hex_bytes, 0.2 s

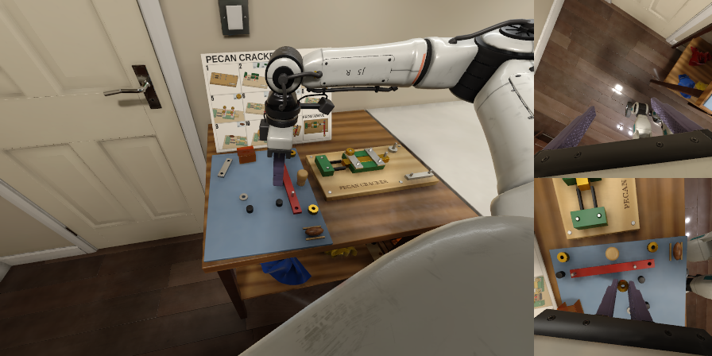R 30 375 368, 0 100 0, -10 0 -99, 24. L -440 248 -12, 0 100 1, 66 0 76, 128. Base. Head -29 46. Camera 438, 0 72 70, 100 0 0

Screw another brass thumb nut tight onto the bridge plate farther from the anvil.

93574E6B38077F8516EC1800800800800800800000800800800800800
